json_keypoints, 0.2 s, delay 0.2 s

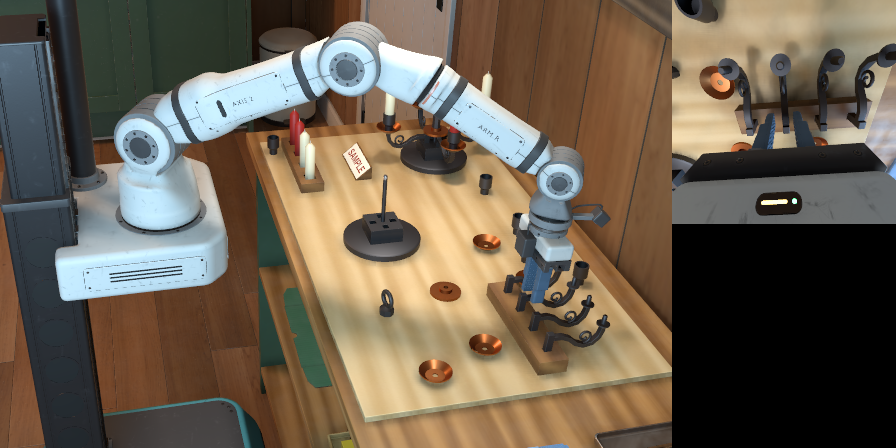R 654 -342 75, -6 0 -100, 1 -100 0, 26. Base. Camera -6 -1535 998, 22 83 -52, 97 -24 3
{"arm": {"points": [662.0, -342.0, 194.5, 654.2, -318.8, 74.9, 654.6, -364.4, 74.7]}, "base": [0.0, 0.0, 0.000]}

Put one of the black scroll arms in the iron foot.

{"arm": {"points": [661.3, -343.1, 186.0, 653.7, -332.7, 66.3, 653.8, -352.7, 66.2]}}
